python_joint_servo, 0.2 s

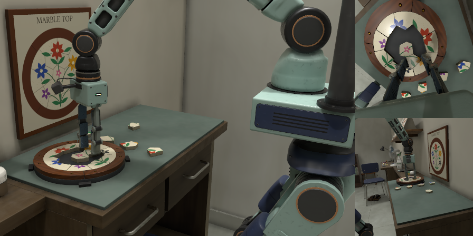R joints -17 51 6 92 -9 37 -41, 534 201 58, 1 0 -100, 94 -35 1, 50. Torso joints 368. Base. Camera -116 1009 468, 41 -86 -31, -90 -44 4
arm.servo_j([-0.299, 0.885, 0.113, 1.608, -0.150, 0.643, -0.719])
arm.gripper.move(0.050)
torso.move(0.368)
base.move(0.000, 0.000, 0.000)

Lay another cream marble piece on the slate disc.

arm.servo_j([-0.298, 0.872, 0.114, 1.613, -0.148, 0.652, -0.717])
